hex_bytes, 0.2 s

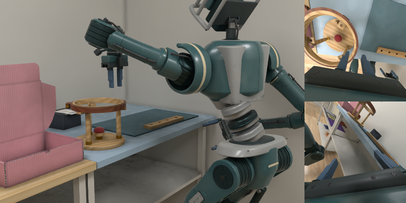R 265 474 1682, -96 19 -22, -28 -77 57, 110. L -154 210 1548, 1 100 0, 64 0 77, 36. Base. Camera 1240, 0 18 98, 100 0 0

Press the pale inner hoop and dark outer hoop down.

8008008008008008000008418068DB7FD80674FAC2800800800
